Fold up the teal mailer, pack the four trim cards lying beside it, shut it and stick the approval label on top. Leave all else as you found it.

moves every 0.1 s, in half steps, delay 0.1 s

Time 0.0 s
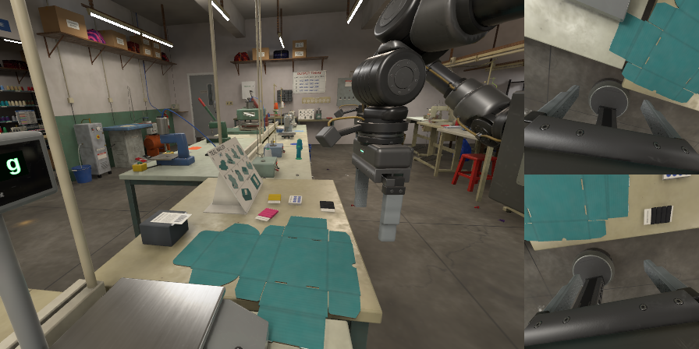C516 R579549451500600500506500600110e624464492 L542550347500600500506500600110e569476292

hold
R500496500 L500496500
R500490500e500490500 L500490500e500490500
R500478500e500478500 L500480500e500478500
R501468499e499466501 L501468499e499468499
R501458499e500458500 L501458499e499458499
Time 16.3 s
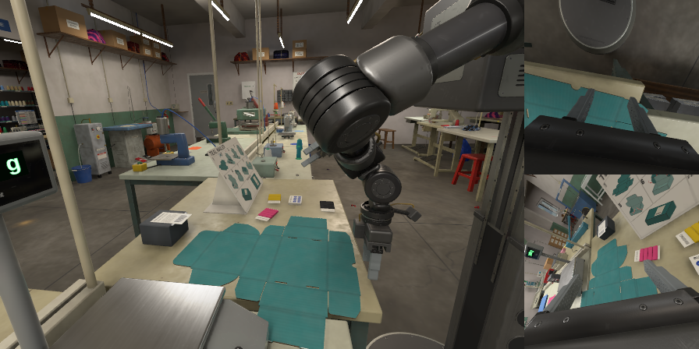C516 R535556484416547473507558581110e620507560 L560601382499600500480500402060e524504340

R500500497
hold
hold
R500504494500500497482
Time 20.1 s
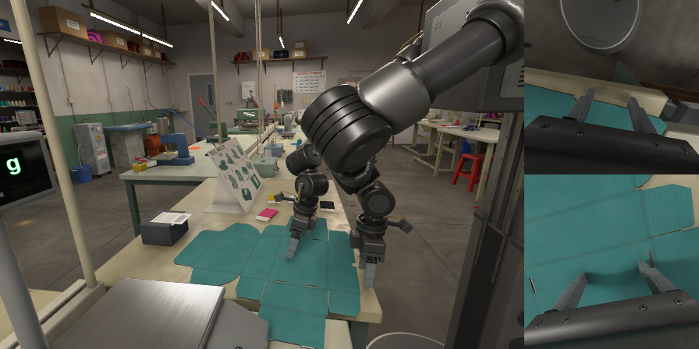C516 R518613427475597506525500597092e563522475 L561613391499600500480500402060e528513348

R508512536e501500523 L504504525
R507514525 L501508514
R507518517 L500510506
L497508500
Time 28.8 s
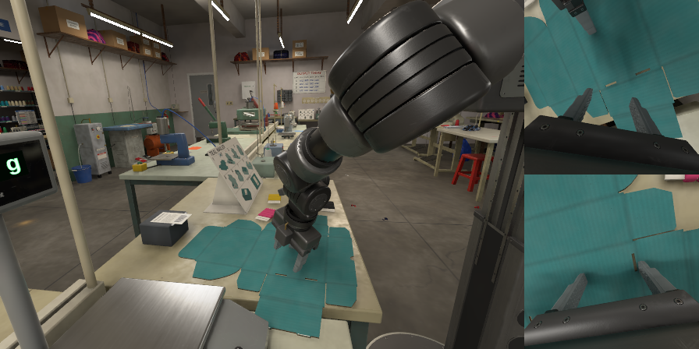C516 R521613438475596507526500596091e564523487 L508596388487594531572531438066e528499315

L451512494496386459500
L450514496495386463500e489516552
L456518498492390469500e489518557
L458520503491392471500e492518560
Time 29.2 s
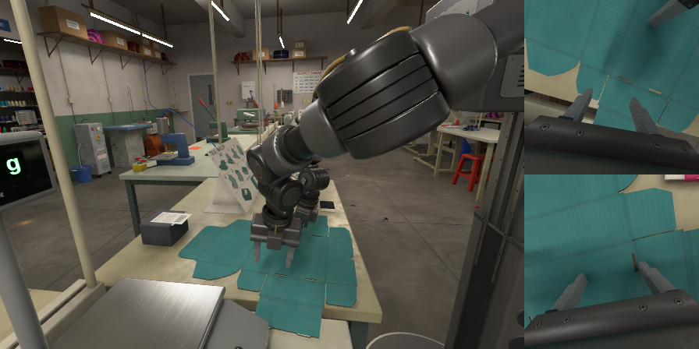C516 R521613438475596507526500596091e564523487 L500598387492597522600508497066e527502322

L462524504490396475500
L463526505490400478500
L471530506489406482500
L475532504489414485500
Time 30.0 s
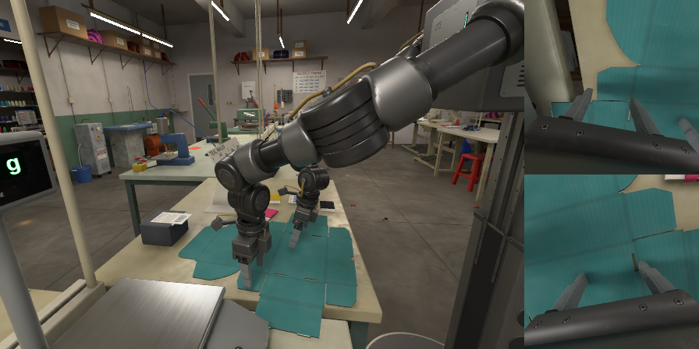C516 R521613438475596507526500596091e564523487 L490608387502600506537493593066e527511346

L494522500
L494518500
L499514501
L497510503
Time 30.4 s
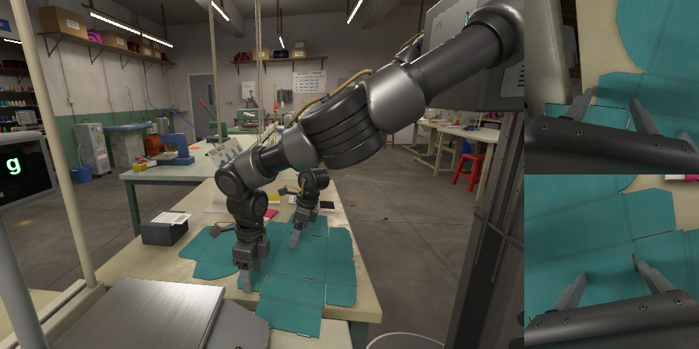C516 R521613438475596507526500596091e564523487 L489612387501600505532495595066e528513350

L497510500
L497510500
hold
hold
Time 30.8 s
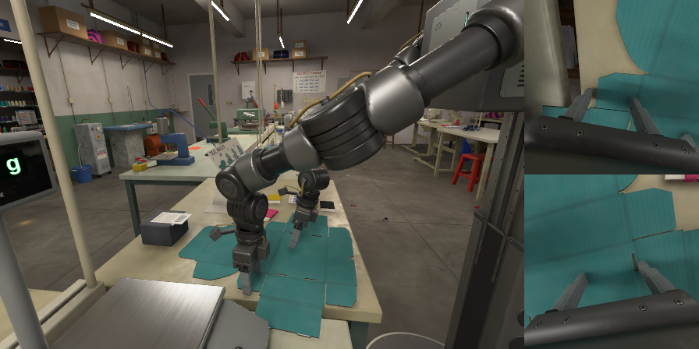C516 R521613438475596507526500596091e564523487 L489614387501600505532495595066e528513351

hold
hold
L496504502
L497506503
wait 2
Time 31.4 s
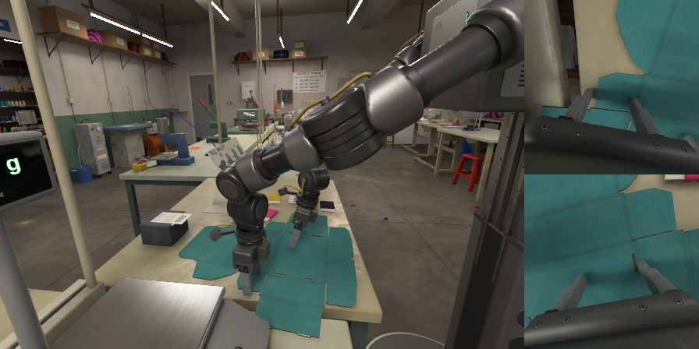C516 R521613438474596507526500596091e564523487 L489614387501600505532495595066e528513352

L513482498501520499494
L534458492501544501500
L556448488502576504500e489470407
L577460491500598506500e492472421
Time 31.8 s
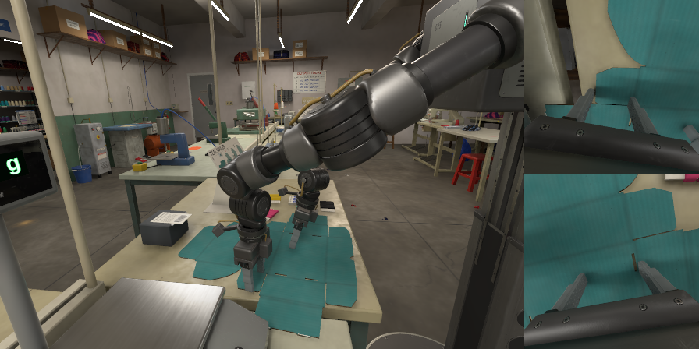C516 R521613438475596507526500596091e564523487 L491610387501600505543495590060e527512346

L589478496499610504500e497478444
L597492503499616504500e500488460
L598500504499620504500e501490472
L601502504499620504500e499492483
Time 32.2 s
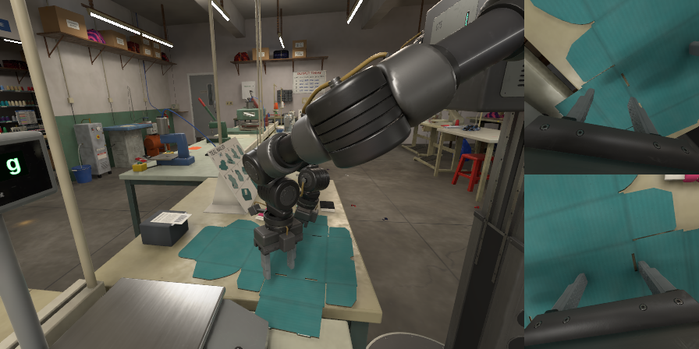C516 R521613438475596507526500596091e564523487 L510604386500600504595499531060e527507332

L601500504497620503500
R505520507 L599500505497620503500
R502506504 L597500505497618503500
R501494501 L595502504497614503500
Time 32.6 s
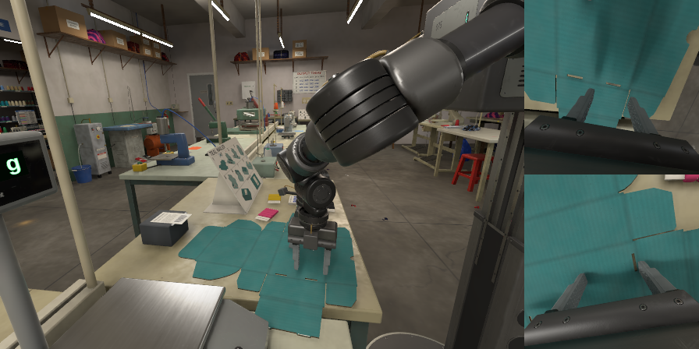C516 R521613438475596507526500596091e564523487 L530604387499600503588502453060e527506331

R500486500 L592500504497610503500
R498482496 L590500504499604501500e496504534
R490488472e487488467 L584502505497598500500
R483494450500502500500e485486441 L577506510496592502500
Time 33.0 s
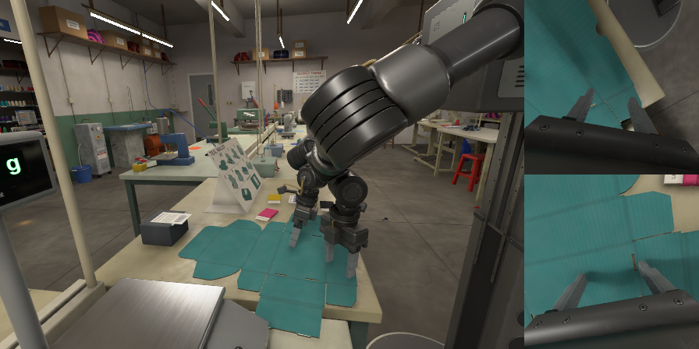C516 R521610437475597507525499597092e563522485 L548604388499600502534502406060e526507337

R484502454500504500500 L559516518496582502500
R493510478 L545528524499572501500
R500516497 L527536521500544500500
R500518503 L515536516500518500500
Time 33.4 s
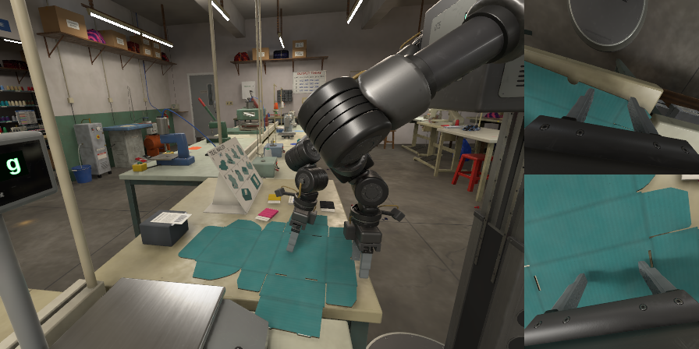C516 R519611430476597508527499596092e562521477 L559608391498600501481500402060e527512346

R504520501 L506532508
R507520501 L502524504
R507520501 L500520500
L497514500
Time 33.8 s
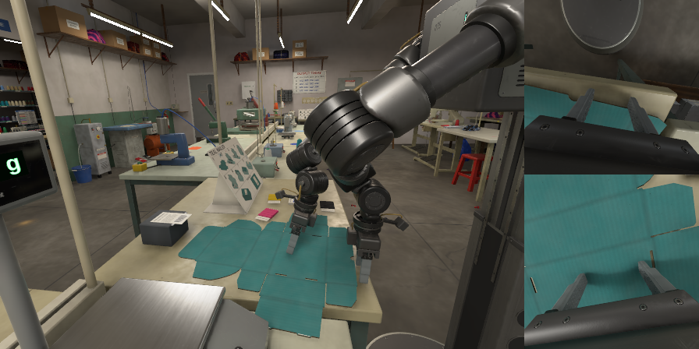C516 R519613431475596507527500596091e563522478 L560613393498600501477500403060e529515347

L497508500
hold
hold
L494506500
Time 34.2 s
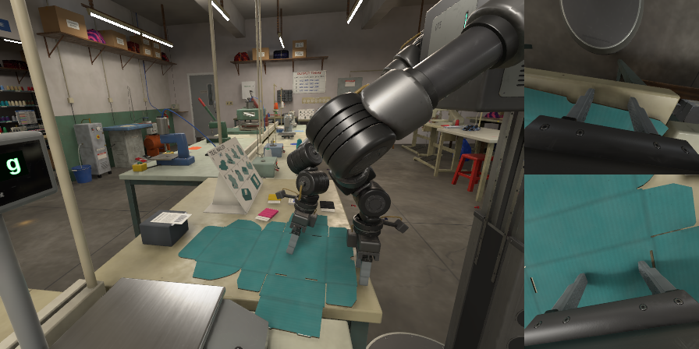C516 R519613431474596507527500596091e563522478 L560614393498600500477500403060e529515347

L489504501
L483504501
hold
L489504501
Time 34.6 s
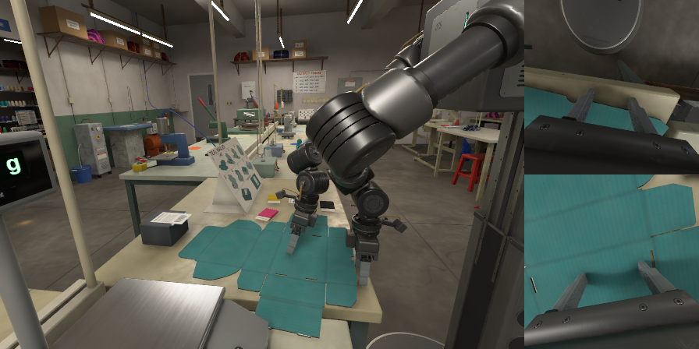C516 R519613431474596507527500596091e563522478 L560614393499600500478500403060e529515347

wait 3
L490504502
hold
hold
L489500501
L487496499504500501500
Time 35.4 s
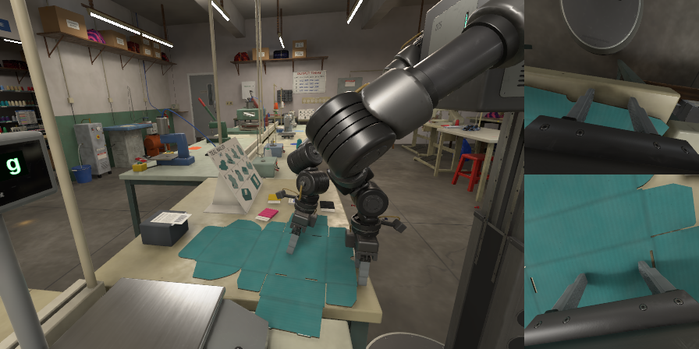C516 R519613431474596507527500596091e563522478 L559614393499600500478500403060e529515347

L487496499507500501500
L489496498507498501500
L489498498507498501500
L490498499506498500500
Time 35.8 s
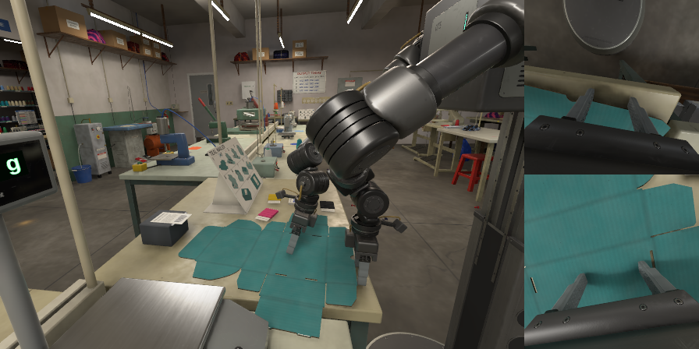C516 R519613431474596507527500596091e563522478 L559613393500600504477504403061e529514343

L487498499504502501500
L487500499503506505500
L487500499505508515500
L490498499507506525500
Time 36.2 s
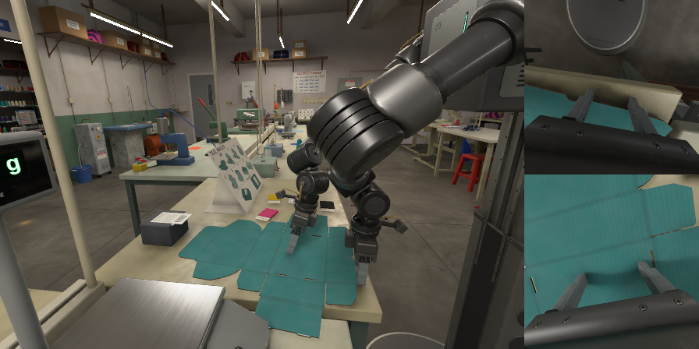C516 R519613431474596507527500596091e563522478 L559613393499600507473506404060e529514341

L492496501511504533500
L490498502511502536500
L492498503511500536500e514520493
L492496503511500536500e507512507
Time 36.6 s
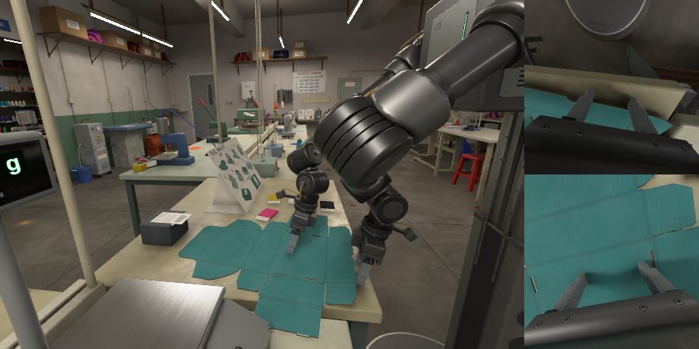C516 R519613431474596507528500596091e563522478 L558613393478597513469506405061e532518339

L495496503512500535500e494496534
L494496500509500532500
L494498500506500521500
hold
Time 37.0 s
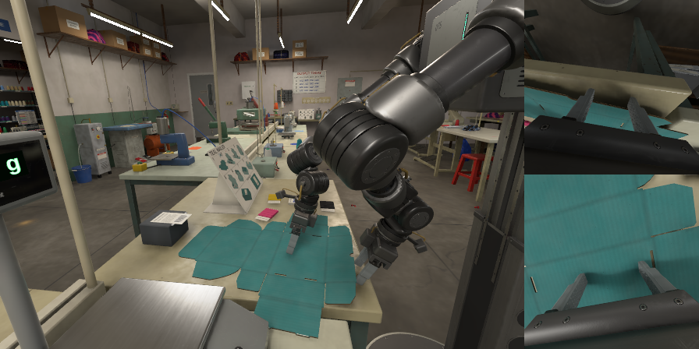C516 R519613431474596508528500596091e563522478 L558612393459589519468505405060e531517345

R507520501503498497500 L496500499
hold
L496500499500500500500
hold
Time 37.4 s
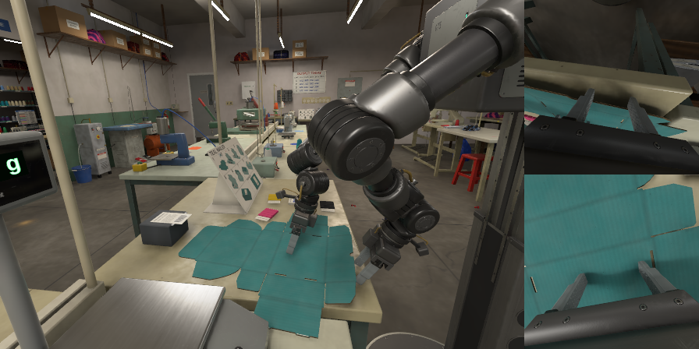C516 R519613431474596508528500596091e563522478 L557612393455587520468505405060e530516349

L494494500500498500460
L489484501500496500460
L479472506500496497460
L471460512501500493460
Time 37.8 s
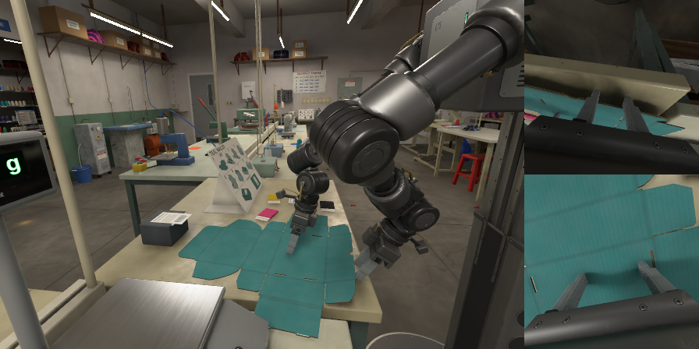C516 R519613431474596508527500596092e563522478 L556609393455588519470505405028e531517343

R507520501 L456456514504502490472
L440456516509506484500e493464427
L432462517513508482500e478442443
L433470515516510479500
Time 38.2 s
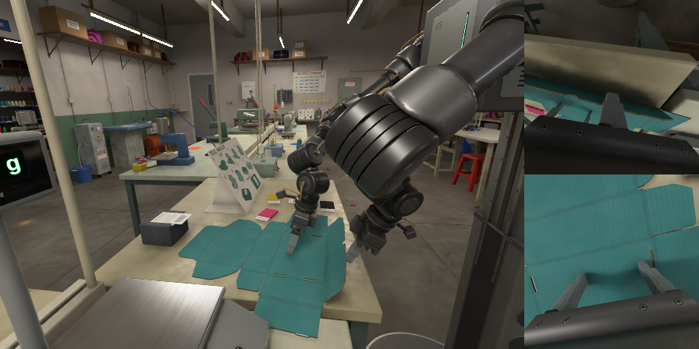C516 R519613431474596508527500596092e563522478 L549602395463590523468511406000e533516330

L438484512519510479500
L437492511522508482500
L438502509522508487500
L441508509519508490500
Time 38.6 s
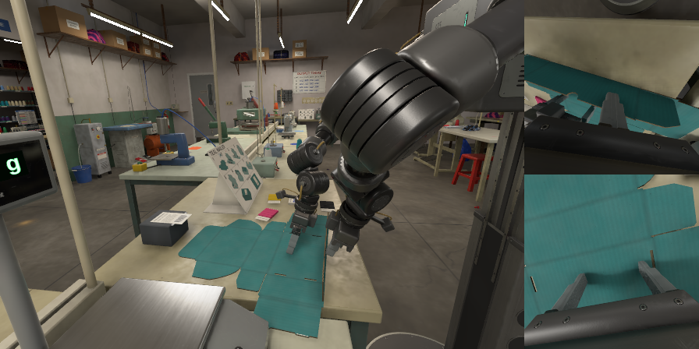C516 R519613431474596508527500596092e563522478 L538599397476590535465526410000e529505320

L452514509515506492500
L465516506510502495500
L475514504507500498500
L483510501503500500500
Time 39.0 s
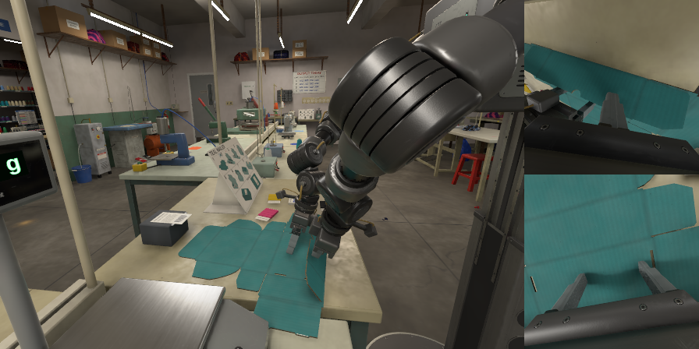C516 R519613431474596508527500596092e563522478 L530602399481588544463535414000e531504316

L487506499
hold
hold
hold
L490490491500500500540
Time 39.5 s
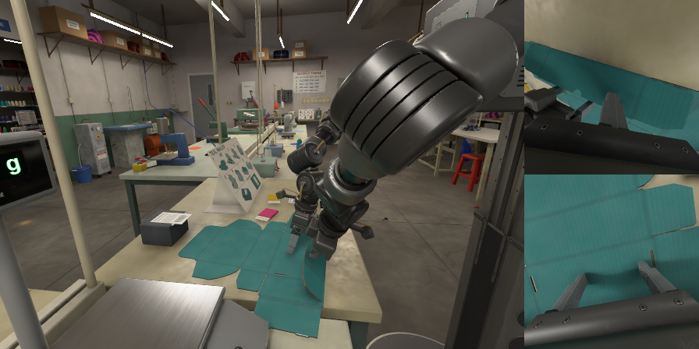C516 R519613431474596508527500596092e563522478 L529602399481588544463535414000e531504316

L483476480500500500540
L474470472500498500540e496466475
L467474468500498500540
L461480471500496497537
